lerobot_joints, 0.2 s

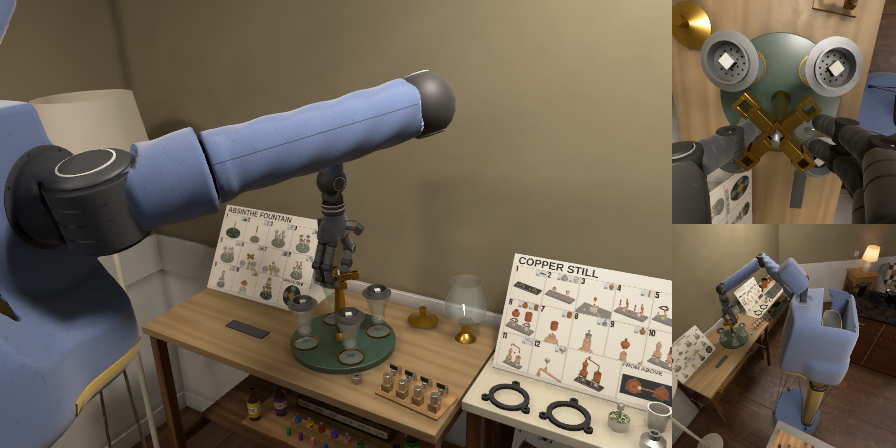R joints 104 47 -119 104 -70 4 -22, 750 -328 223, 0 0 -100, -98 21 0, 59, tips 0 -41 176, 15 40 178, -15 40 178. Torso joints 905. Base. Camera -539 -864 891, 87 36 -35, 36 -93 -6
{"j1.pos": 103.6, "j2.pos": 46.8, "j3.pos": -118.5, "j4.pos": 104.0, "j5.pos": -69.7, "j6.pos": 4.2, "j7.pos": -22.2, "grip.pos": 39, "thumb_x.pos": 0.0, "thumb_y.pos": -41.4, "thumb_z.pos": 176.4, "index_x.pos": 15.2, "index_y.pos": 40.1, "index_z.pos": 178.2, "middle_x.pos": -15.2, "middle_y.pos": 39.8, "middle_z.pos": 178.0, "t1.pos": 904.6, "forward.pos": 0.0, "left.pos": 0.0, "turn_left.pos": 0.0}

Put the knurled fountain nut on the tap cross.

{"j1.pos": 105.5, "j2.pos": 46.9, "j3.pos": -118.7, "j4.pos": 104.6, "j5.pos": -70.6, "j6.pos": 5.5, "j7.pos": -21.8, "grip.pos": 39, "thumb_x.pos": 0.0, "thumb_y.pos": -41.7, "thumb_z.pos": 176.4, "index_x.pos": 15.2, "index_y.pos": 41.0, "index_z.pos": 178.2, "middle_x.pos": -15.2, "middle_y.pos": 40.2, "middle_z.pos": 178.0, "t1.pos": 904.4, "forward.pos": 0.0, "left.pos": 0.0, "turn_left.pos": 0.0}
